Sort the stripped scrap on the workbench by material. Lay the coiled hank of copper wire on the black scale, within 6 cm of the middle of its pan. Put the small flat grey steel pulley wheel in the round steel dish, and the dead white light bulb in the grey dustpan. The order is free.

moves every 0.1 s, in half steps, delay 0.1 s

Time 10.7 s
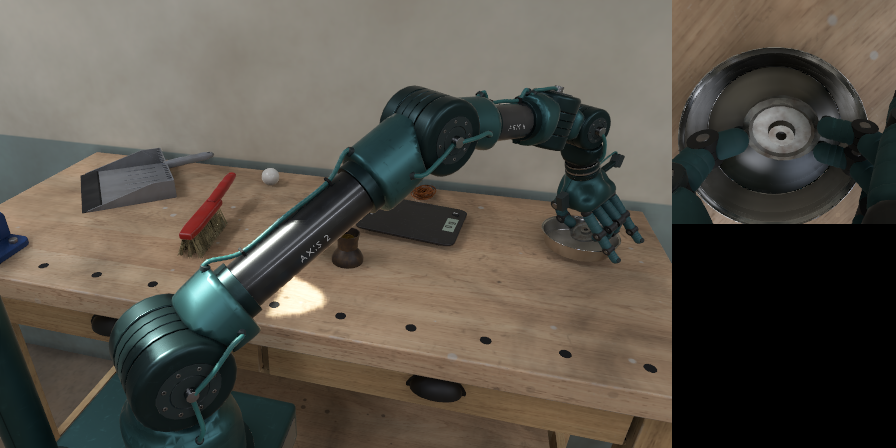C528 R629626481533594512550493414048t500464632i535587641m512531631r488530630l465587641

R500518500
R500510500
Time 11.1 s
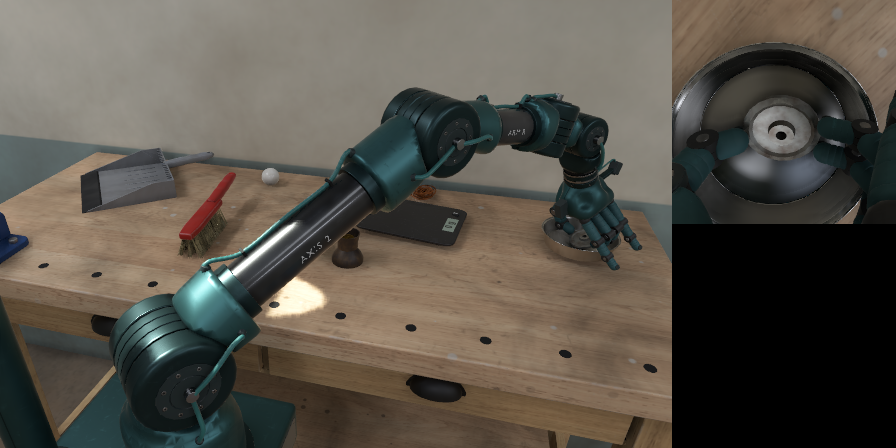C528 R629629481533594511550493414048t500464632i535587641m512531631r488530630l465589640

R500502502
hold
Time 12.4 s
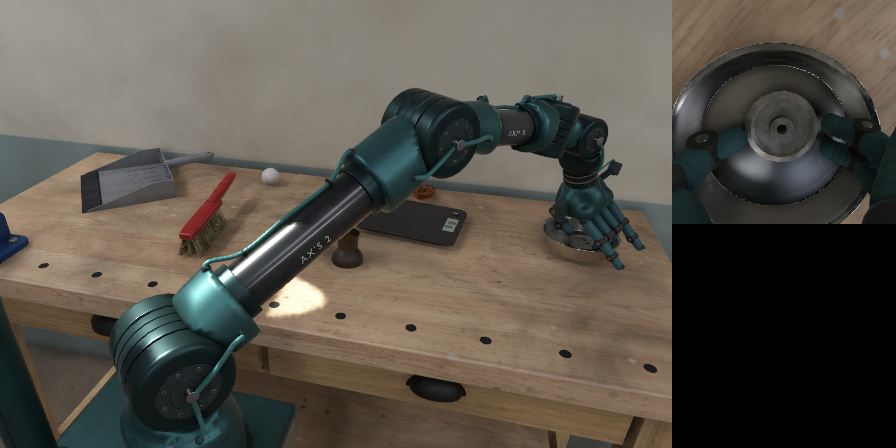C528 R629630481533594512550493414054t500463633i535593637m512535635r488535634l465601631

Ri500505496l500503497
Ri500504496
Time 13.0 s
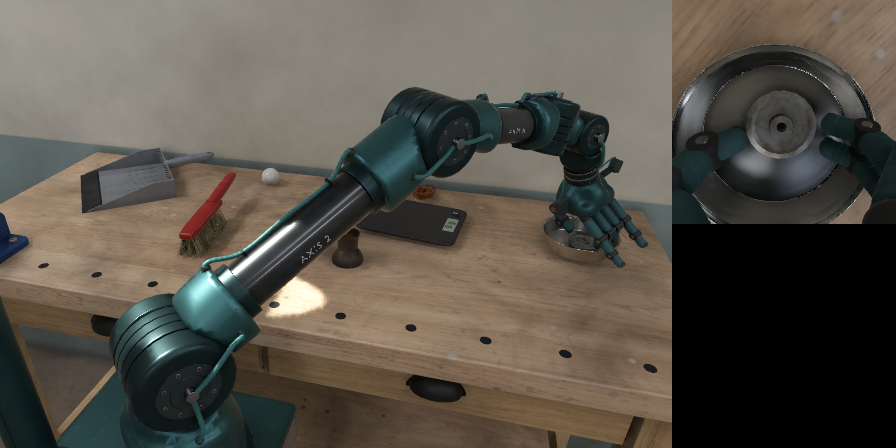C528 R629628481532594512550493414054t500463632i535598633m512535635r488535634l465600632

R473414519504492492500t500495508i500501498m500503506r500502506
R448430537507486488500m500504506r500504506
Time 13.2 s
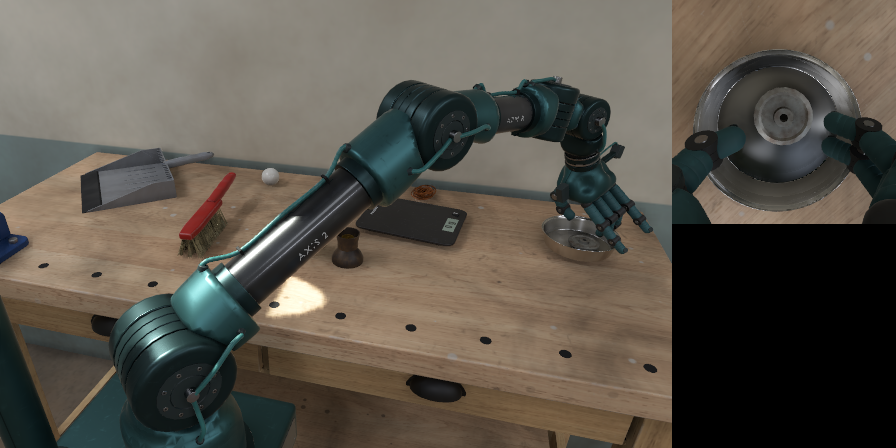C528 R628619482534593513551493414060t500460636i535602630m512538639r488538638l465600632

R425454552507480486500i500501499
R409476563509476484500i500501500m500502502
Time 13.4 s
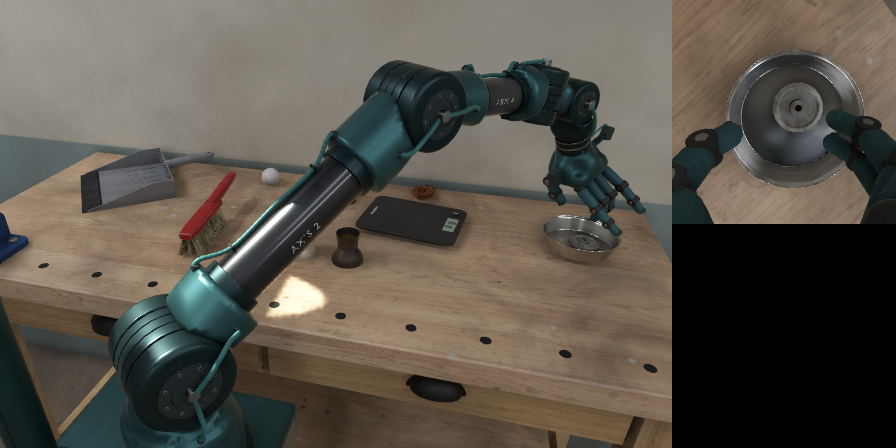C528 R622612486537591517555493417065t500457640i535602629m512540642r488540642l465600632

R407486563511474483500i500500501
R406496565513474485500i500500501
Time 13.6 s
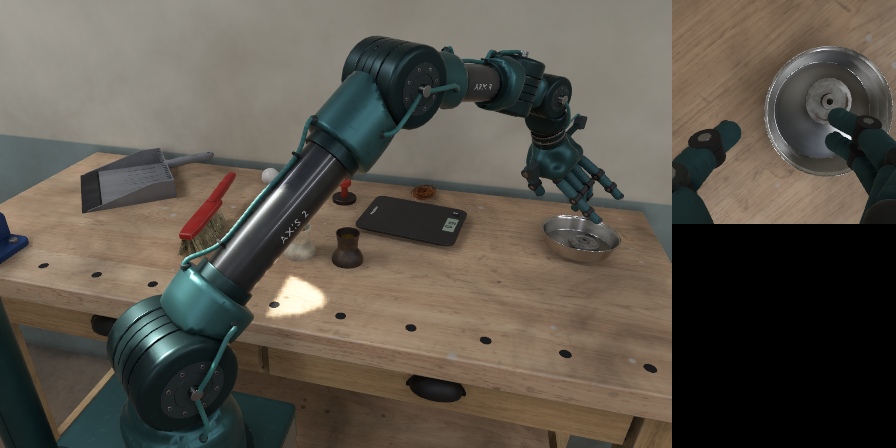C528 R614610493540589523561492421067t500456641i535603628m512541643r488542643l465600632

R406502565513472485500t500501500
R406506567513470485500
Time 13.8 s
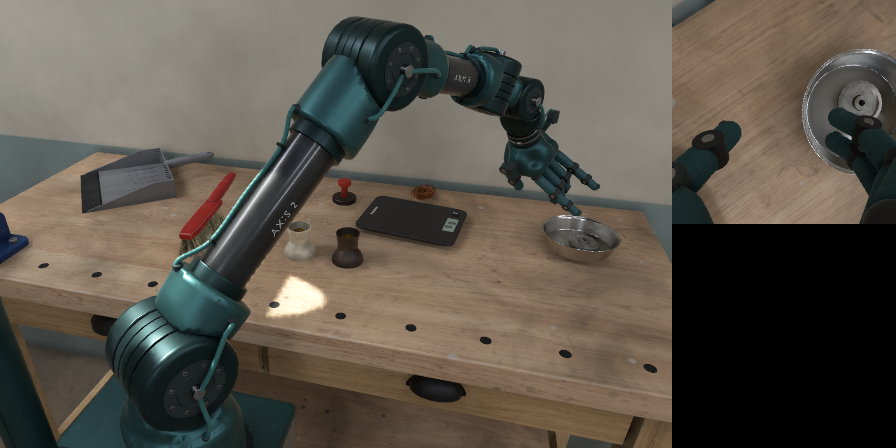C528 R604610499543585530568492427067t500457641i535602629m512542643r488542643l465600632

R408508565513468485500i500501499
R408510565513468487500
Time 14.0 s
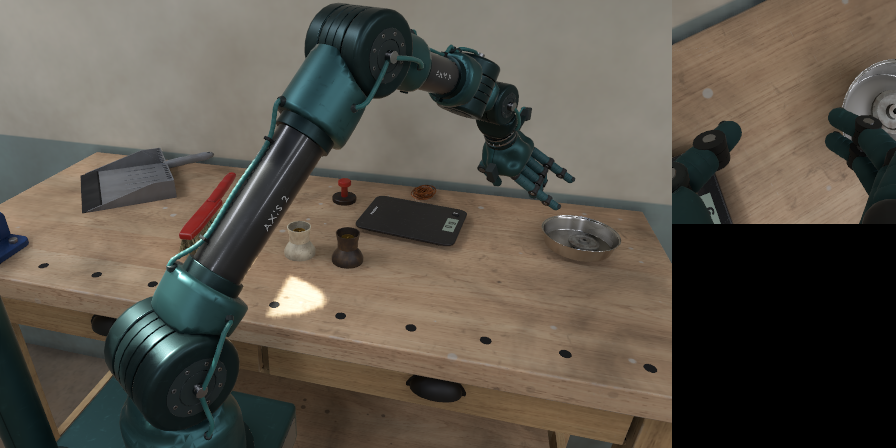C528 R595610506544581538574490434067t500457641i535601630m512542643r488542643l465600632

R408510565513468489500
R408512567511470491500
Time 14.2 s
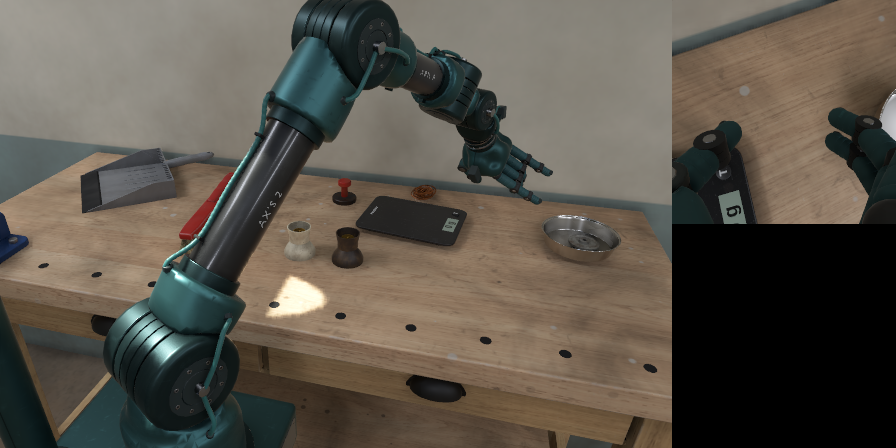C528 R587611513543578546581489442066t500457641i535601630m512542643r488542643l465600632

R412510566511470491500
R412512568508470492500
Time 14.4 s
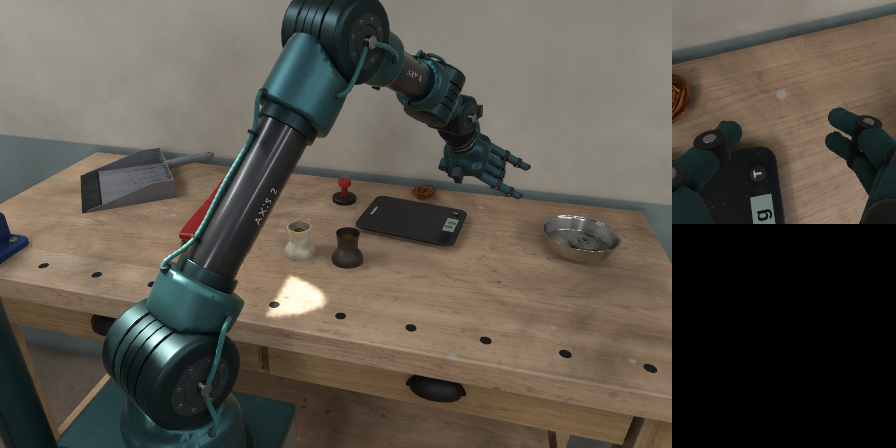C528 R578612519541574553586488450066t500457641i535601630m512542643r488542643l465600632

R417514564506474494500
R425516560504478498500
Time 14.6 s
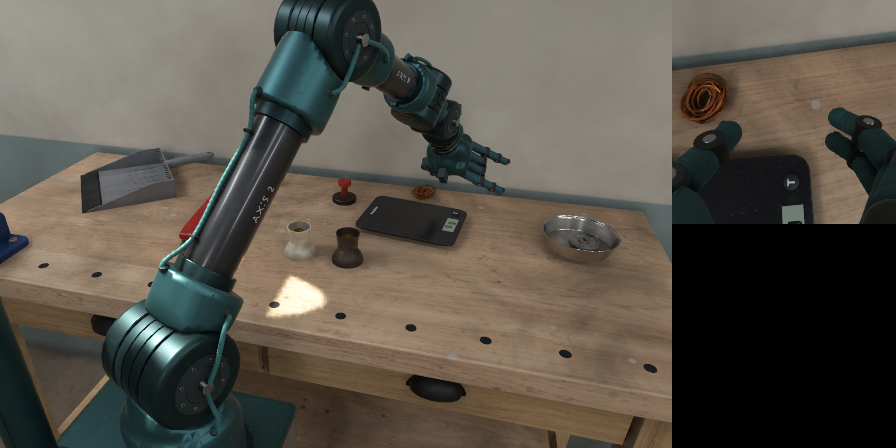C528 R569613526537572559590487458066t500457641i535601630m512542643r488542643l465600632

R437516553502480500500
R454516544502484500500
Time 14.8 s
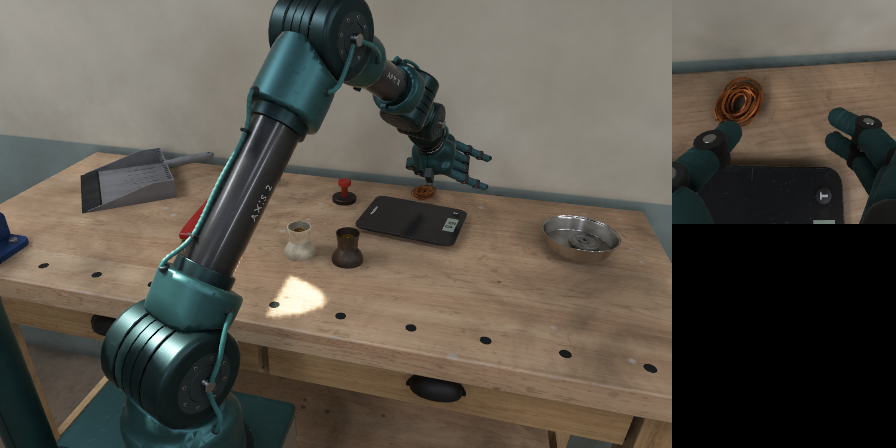C528 R562615532534571562593487465066t500457641i535601630m512542643r488542643l465600632

R464516536502490500500
R479512523502494500500
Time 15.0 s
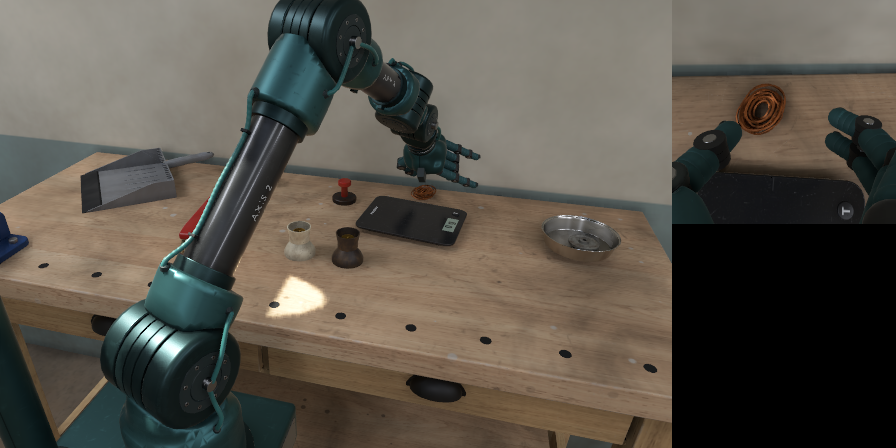C528 R558616536531571564594487469066t500457641i535601630m512542643r488542643l465600632

hold
hold
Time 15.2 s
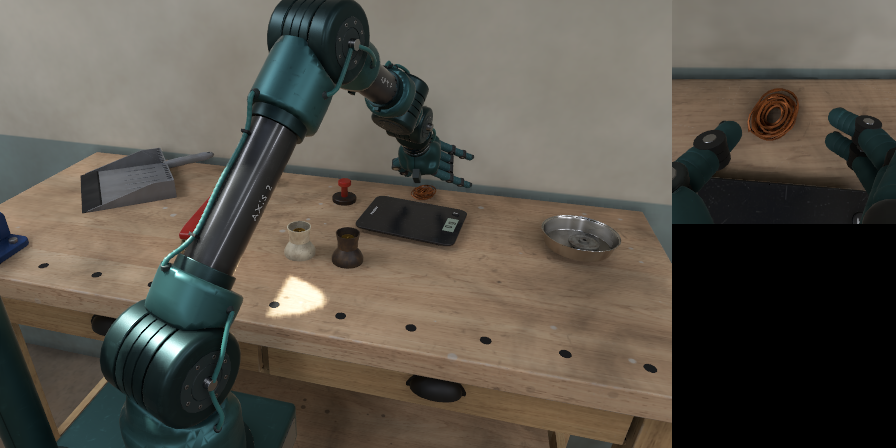C528 R556617538530570565595487471066t500457641i535601630m512542643r488542643l465600632

Rl500504496
hold
R502512506
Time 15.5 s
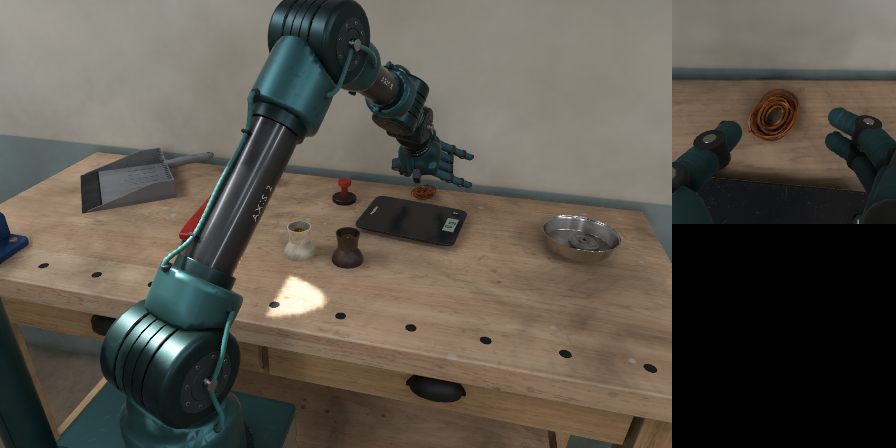C528 R556617538529570565595487471066t500457641i535601630m512542643r488542643l465600632

R501534514
R503554524498500500500
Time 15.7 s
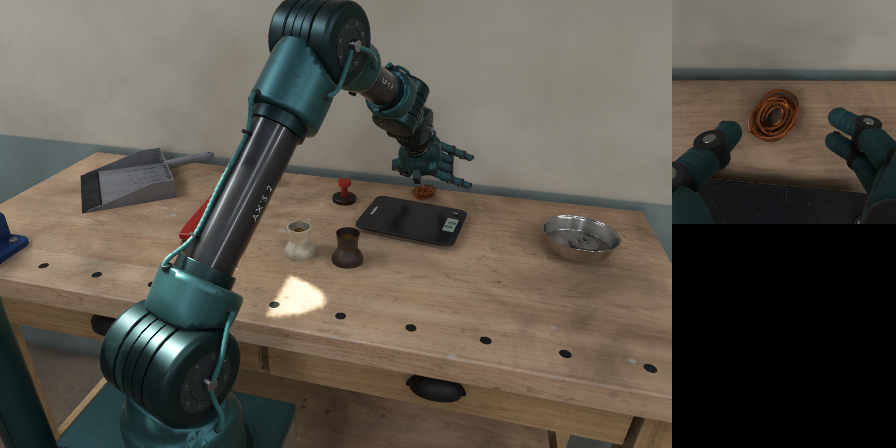C528 R556619539529570565595487471066t500457641i535601630m512542643r488542643l465600631

R505560526
R505558524
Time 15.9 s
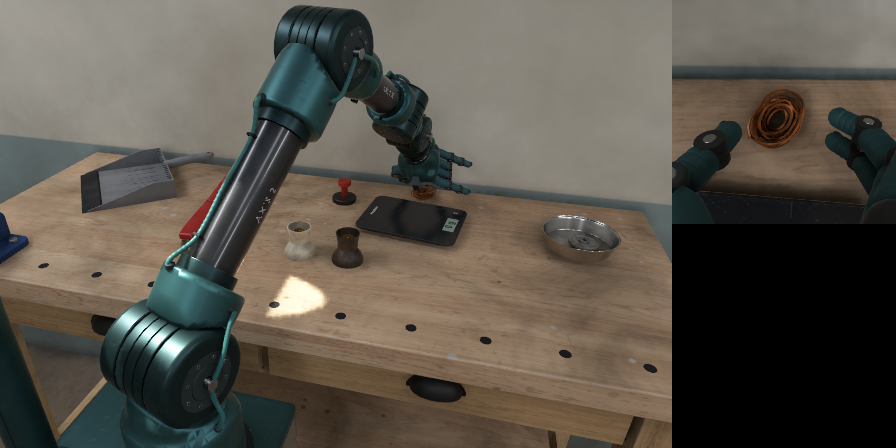C528 R556624541529571564595487471066t500457641i535601630m512542643r488542643l465600631

R505552520
R503540518
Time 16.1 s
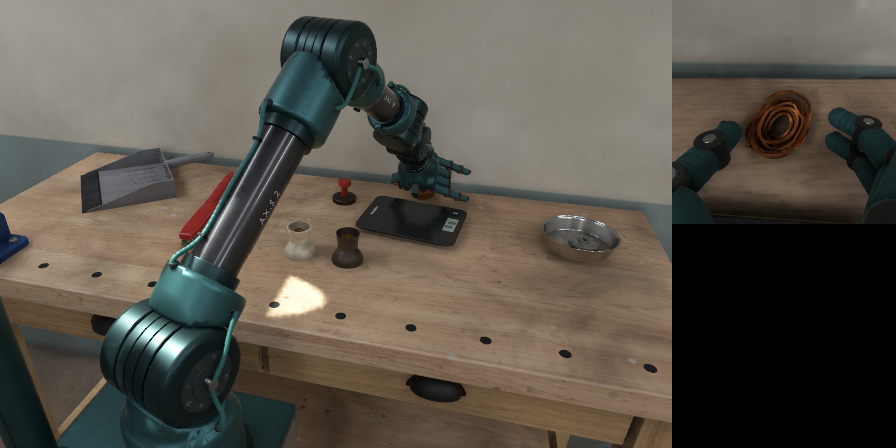C528 R557630544529571564595487471066t500457641i535601630m512542643r488542643l465600631

R503532514
R504534508t500502495m500496495r500496495l500503498
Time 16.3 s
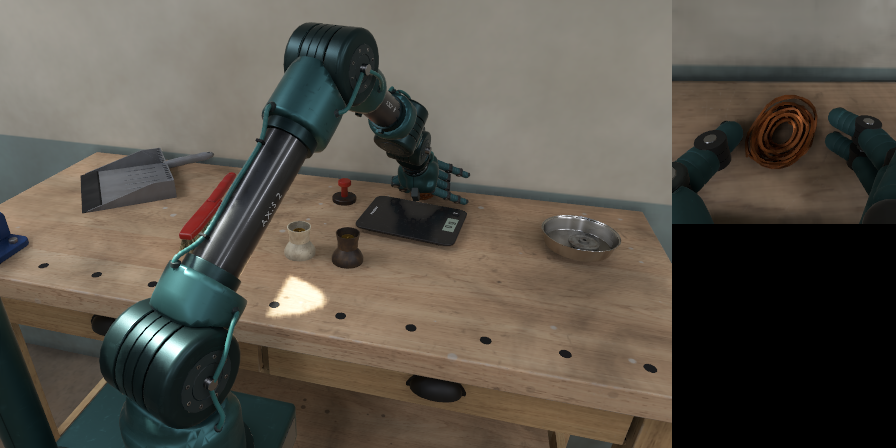C528 R557632545529570565595488471065t500458641i535601630m512542643r488542643l465600631

Rt500505492m500493491r500493491
Rt500508489m500490488r500490489
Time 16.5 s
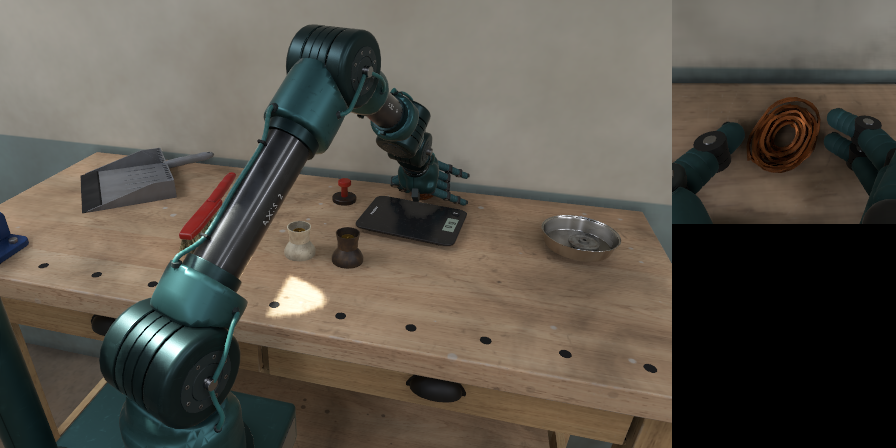C528 R557632546527570566595489472061t500459638i535601630m512539641r488539640l465601631

Rt500510492m500490492r500490492
Rm500490496r500502501
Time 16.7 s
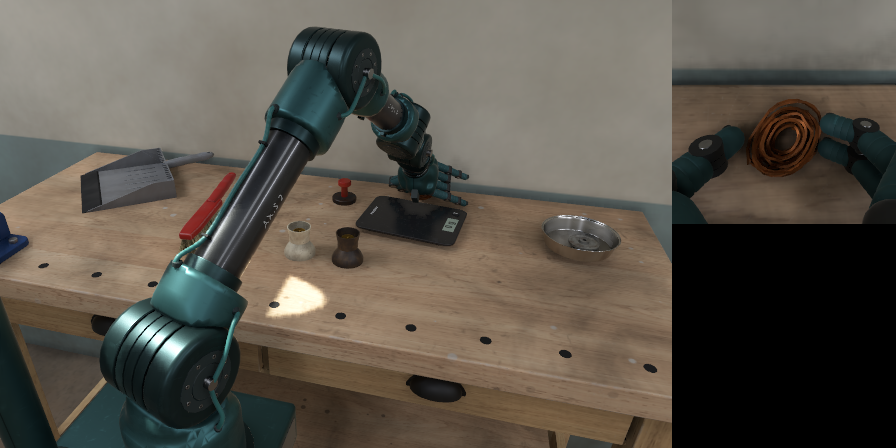C528 R557633547528570566595489471052t500461632i535601630m512532633r488533633l465603629

Rt500506499m500490499
Rt500498507i500501499m500497499r500499499
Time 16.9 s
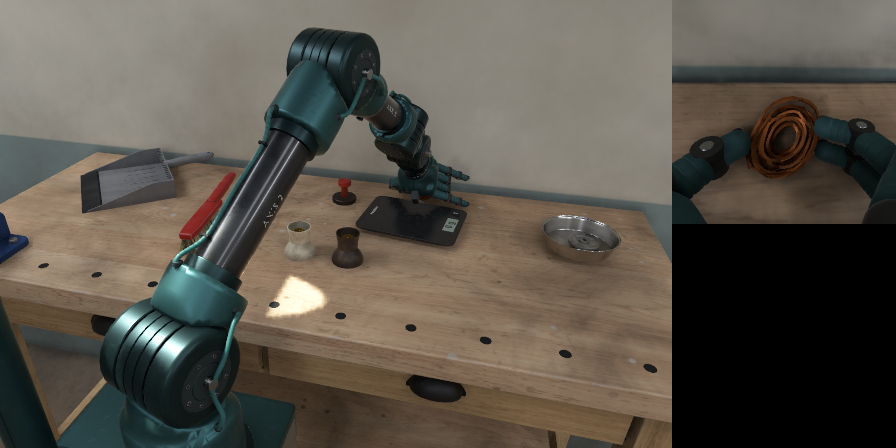C528 R557634546529570565595487471045t500467628i535601630m512529632r488532632l465604628

Rt500503507i500499501m500492496r500493497l500494505
Rt500511505i500496504m500487494r500488495
